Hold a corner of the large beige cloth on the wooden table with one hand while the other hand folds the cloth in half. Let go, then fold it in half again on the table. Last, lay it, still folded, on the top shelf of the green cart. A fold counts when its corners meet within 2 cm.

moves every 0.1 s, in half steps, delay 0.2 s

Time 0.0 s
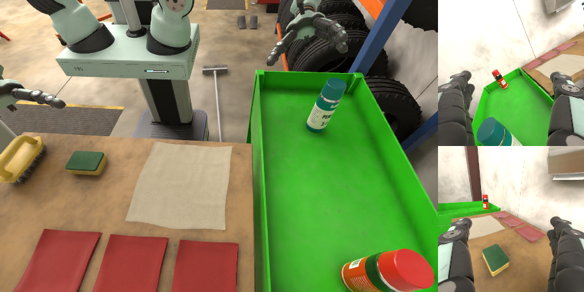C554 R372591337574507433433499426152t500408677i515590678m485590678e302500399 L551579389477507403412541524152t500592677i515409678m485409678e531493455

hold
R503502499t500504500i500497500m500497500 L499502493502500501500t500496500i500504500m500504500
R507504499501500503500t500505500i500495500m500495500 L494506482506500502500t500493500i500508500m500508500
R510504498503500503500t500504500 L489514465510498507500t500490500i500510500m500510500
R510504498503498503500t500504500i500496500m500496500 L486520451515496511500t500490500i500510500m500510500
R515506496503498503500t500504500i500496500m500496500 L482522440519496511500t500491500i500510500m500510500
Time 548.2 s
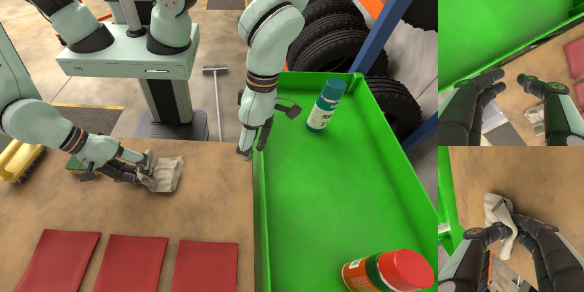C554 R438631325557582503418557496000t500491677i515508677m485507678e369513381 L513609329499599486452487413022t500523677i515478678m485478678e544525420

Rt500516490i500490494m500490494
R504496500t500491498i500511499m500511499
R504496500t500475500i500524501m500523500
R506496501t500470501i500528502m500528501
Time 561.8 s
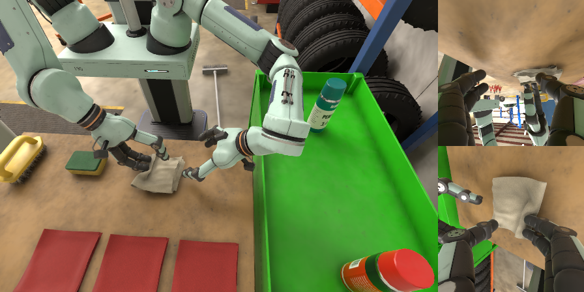C554 R443627334550587498413550504050t500463676i515535678m485535678e378504390 L476627336432568529461500408099t500562677i515440678m485440678e538592403

L482498497496506498500
L463494495493514495500
L445492492491522492500
L437490490487526490500e468488454
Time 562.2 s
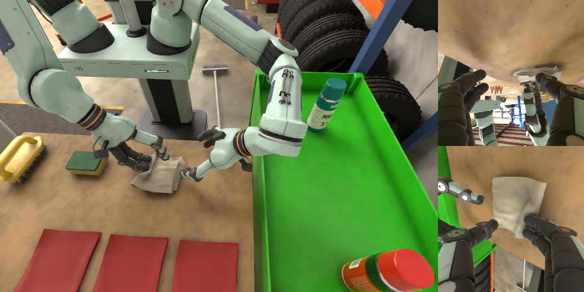C554 R444627334550587498413550503050t500463676i515535678m485535678e378504390 L474627335434569530458499409099t500562677i515440678m485440678e537592402

L431490488485526489500e461490449
L433490489485526489500e460488450
L435492489487524490500e460486452
L439494489491520492500e460488457
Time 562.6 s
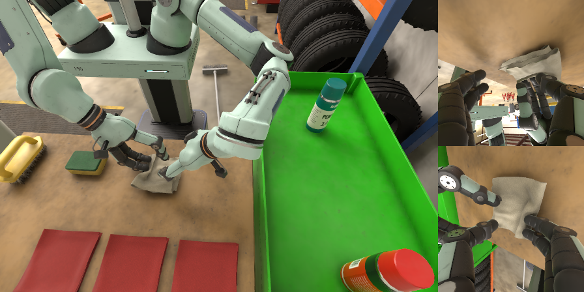C554 R443627334550587498413550504050t500463676i515535678m485535678e378504390 L463625333443575534444495417099t500562677i515440678m485440678e531589392

L452498486493512495500e463496465
L463504484
L471510486
L475510487
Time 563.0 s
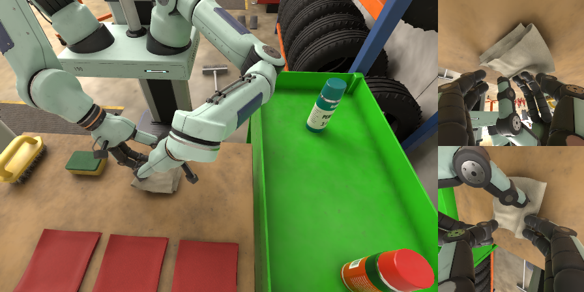C554 R443627334550587498413550504050t500463676i515535678m485535678e378504390 L450624330454581536432493427099t500562677i515440678m485440678e523587383

L484512491
L493514497
L498514499
L500510500
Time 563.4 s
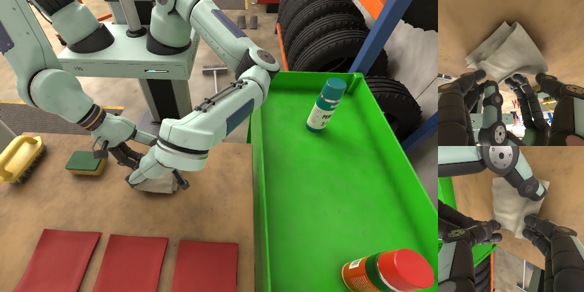C554 R443627334550587498413550504050t500463676i515535678m485535678e378504390 L445627328453581536432493427099t500562677i515440678m485440678e519588380

L502504501
L506500502
L507500503
L507500503
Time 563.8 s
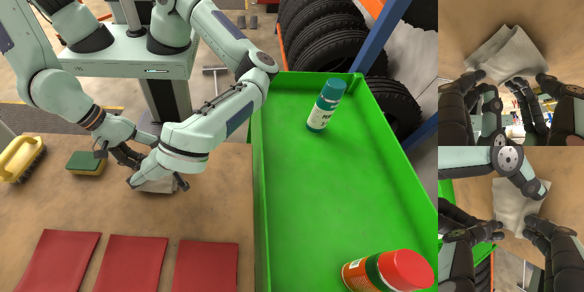C554 R443627334550587498413550504050t500463676i515535678m485535678e378504390 L445628328453581536432493427099t500562677i515440678m485440678e518589380

L506500502i500499500
L506500502
L504500502500502500500
hold
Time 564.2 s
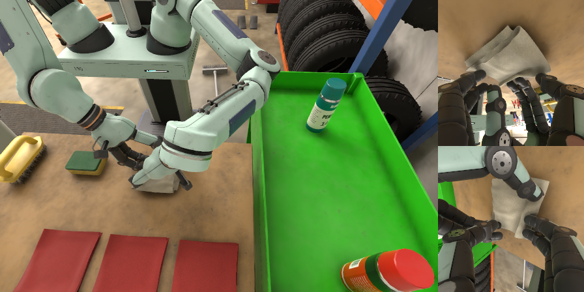C554 R443627334550587498413550504050t500463676i515535678m485535678e378504390 L447628329453581535432493427099t500562677i515440678m485440678e519589381

hold
R498500499 Li500498499
R496500500
R489500500
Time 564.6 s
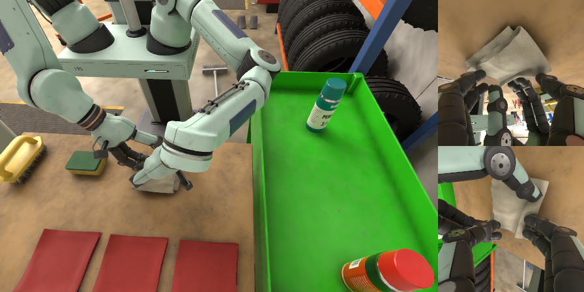C554 R443627334550587498413550504050t500463676i515535678m485535678e378504390 L447628329454581536432493427099t500562677i515440678m485440678e520589381

R486500503
R484500502
R482498501 Li500500501
R478498501 Li500501501
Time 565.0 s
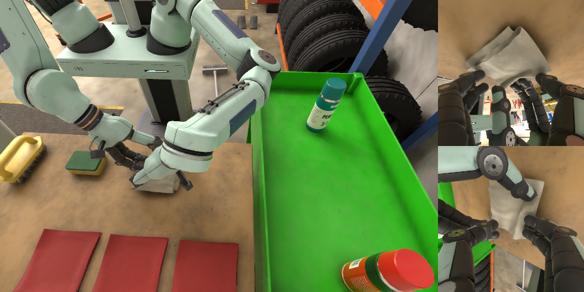C554 R441627334550587498413550504050t500463676i515535678m485535678e377503390 L447628329454581536432493427100t500562677i515439677m485440678e520589381

R476496501
R476494501 Li500501500
R478492501
R478486499
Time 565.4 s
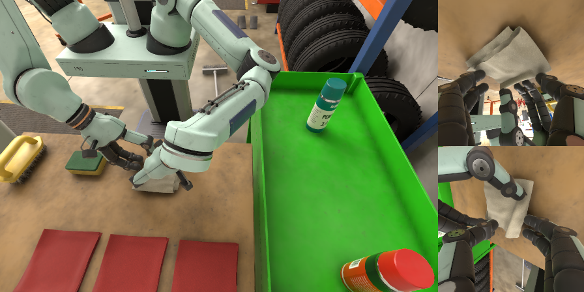C554 R437626334550587498413550504050t500463676i515535678m485535678e374502390 L447628329454581536432493427100t500562677i515439678m485440678e520589381

R477480497
R479474498
R482470497
R487476499
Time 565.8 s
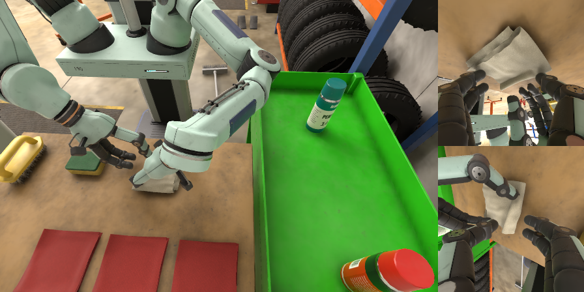C554 R432623334550587498413550504050t500463676i515535678m485535678e370499391 L447628329454581536432493427099t500562677i515440678m485440678e520589381

R492484499
hold
hold
hold
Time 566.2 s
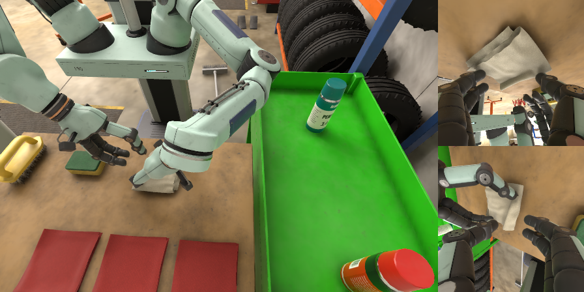C554 R429618333550587497413550504050t500463676i515535678m485535678e368496393 L447628329454581536432493427099t500562677i515440678m485440678e520589381

Rt500503500i500497500m500497500 L500496500e499506502
Rt500507500i500493500m500493500 L502490501
Rt500509500i500490500m500490500 L504484502500498500500
Rt500510500i500489500m500489500 L508480501501498498500
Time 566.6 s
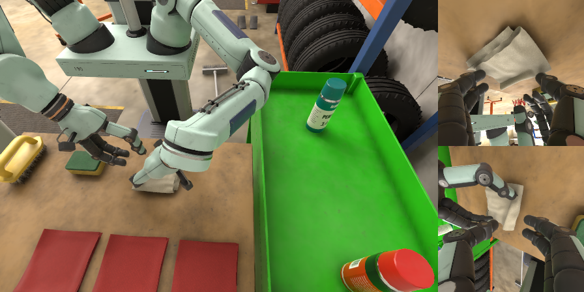C554 R430618333550587498413550504047t500464676i515534678m485534678e368496393 L447628329453581536432493427099t500562677i515440678m485440678e520589381

Rt500511500i500489500m500489500 L512480503502496496500
Rt500503499i500498499m500498499 L516482503502494494500
R506498501499500502500t500511496i500491497m500491497 L524486504505490493500
R514498502500500504500t500502500i500498500m500498500 L529490504505488493500e519484512
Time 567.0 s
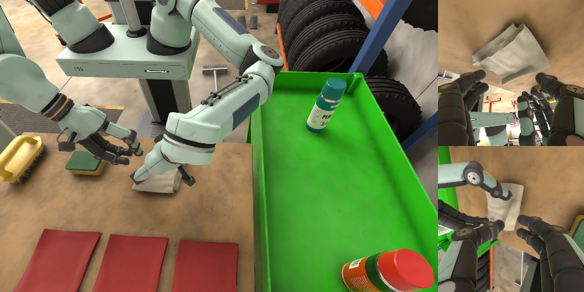C554 R430618333550587498413550504024t500476676i515522678m485523678e368496393 L449624329454581535433494426099t500562677i515440678m485440678e521586381

R530496502501500507500t500501501i500498501m500498501 L533494505506486492500e519486512
R540496502501500509500t500501500i500499500m500499500 L534496506507486490500e519482512
R545496502500500511500t500513495i500490496m500490496 L534496506507486490500
R545496502500500511500t500500501i500499501m500499501 L534496506507486490500
